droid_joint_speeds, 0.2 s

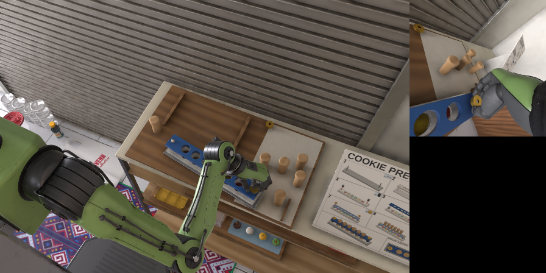R joints 1 38 107 -97 54, 419 -449 97, -19 -13 -97, 57 -82 0, 21, tips 12 29 124, 24 63 125, 6 66 125, -10 40 59. Torso joints 802. Base. Camera -70 -581 1210, 45 27 -85, 46 -89 -4

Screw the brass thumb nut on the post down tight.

[0.08, -0.03, -0.07, -0.20, 0.55, 0.94, 0.000, 0.000, 0.000, 0.000, 0.000, 0.000, 0.000, 0.000, 0.000, 0.000, 0.005, -0.007, 0.000, 0.000, 0.000, 0.00]
